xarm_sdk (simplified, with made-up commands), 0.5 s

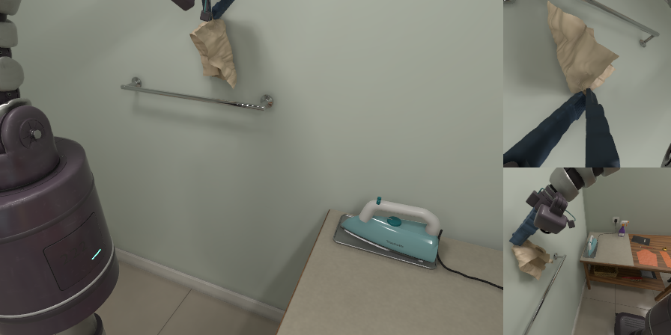R 74 704 1450, -42 72 -55, -86 -50 0, 1. Camera 689 -321 1599, -37 77 -52, 91 42 -2
arm.set_servo_cartesian([74.5, 703.6, 1449.7, -179.7, 56.8, -59.5])
arm.set_gripper_position(8)

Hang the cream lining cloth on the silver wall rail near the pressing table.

arm.set_servo_cartesian([73.6, 704.6, 1422.8, -179.7, 56.8, -59.4])
arm.set_gripper_position(1)
